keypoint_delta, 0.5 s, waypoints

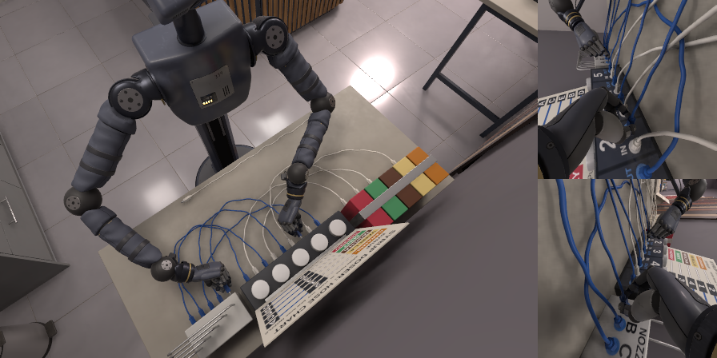R -167 1023 28, 47 65 -60, 79 0 62, 3, tips 16 33 124, 16 60 126, 6 44 66, -10 42 58, -21 41 53. L 82 1023 215, 45 67 -59, 79 0 61, 4, tips 14 -32 124, 16 -58 126, 7 -44 65, -10 -42 58, -21 -41 53. Base. Camera 1937, -2 92 38, 100 2 0

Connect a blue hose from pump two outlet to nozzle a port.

R505500493503500503496500497t500508498i501493498m500500500r500500500l500500500 L505499494497501497504501503t500492498i501508498m500500500r500499499l500499499 B500500500
